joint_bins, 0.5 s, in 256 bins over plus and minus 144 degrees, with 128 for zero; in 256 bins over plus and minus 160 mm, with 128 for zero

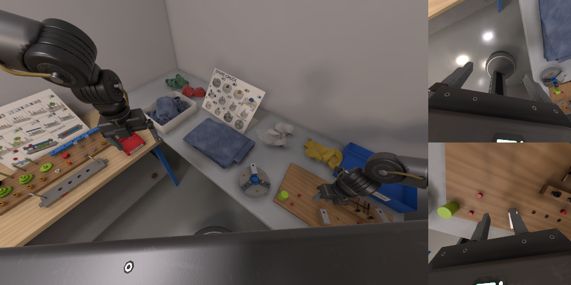R joints 72 82 -114 120 -53 -22 -51, 276 -492 99, 0 0 -100, -14 -99 0, 43. L joints 129 32 -127 128 -60 18 -167, 431 238 369, 0 0 -100, 22 -97 0, 110. Torso joints 923. Base. Camera 124 -5 761, 60 -3 -80, -6 -100 0

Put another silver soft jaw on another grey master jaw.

123 133 126 128 136 126 121 99 128 128 128 128 128 128 128 255 128 128 128 128
